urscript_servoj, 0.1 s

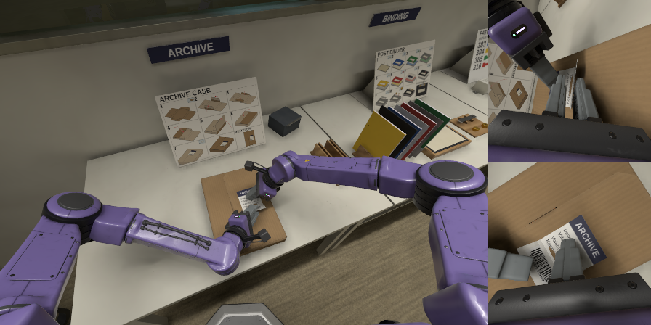R joints 84 35 68 91 93 46 -52, 510 -42 59, 4 50 -86, 100 -8 0, 0. L joints 70 24 61 115 -38 78 16, 445 -48 75, 79 -44 -43, -54 -15 -83, 16. Torso joints 755. Base. Head -2 50. Camera 125 -3 716, 64 -3 -77, -4 -100 0
servoj([1.4638, 0.6095, 1.1919, 1.5943, 1.6191, 0.7954, -0.9020]) # right
rq_move(255) # right
servoj([1.2291, 0.4174, 1.0592, 1.9991, -0.6568, 1.3671, 0.2874]) # left
rq_move(211) # left
set_torso([0.755])
set_base([0.000, 0.000, 0.0000])
set_head([-0.0424, 0.8792])

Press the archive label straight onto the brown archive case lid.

servoj([1.4563, 0.6030, 1.1887, 1.5829, 1.6195, 0.7950, -0.9062]) # right
servoj([1.2327, 0.4563, 1.0530, 2.0857, -0.6875, 1.4276, 0.2469]) # left
set_base([0.000, 0.000, 0.0004])
